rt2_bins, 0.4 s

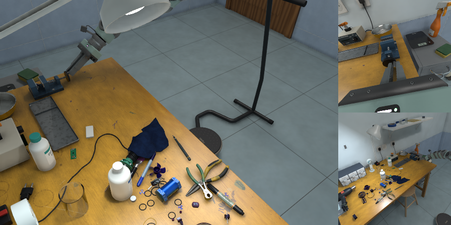R 511 20 39, 82 3 -57, 3 -100 -1, 12. Base. Camera 756 1117 749, -42 -61 -67, -83 56 1

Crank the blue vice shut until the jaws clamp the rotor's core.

0 128 143 117 128 128 128 234 128 128 128
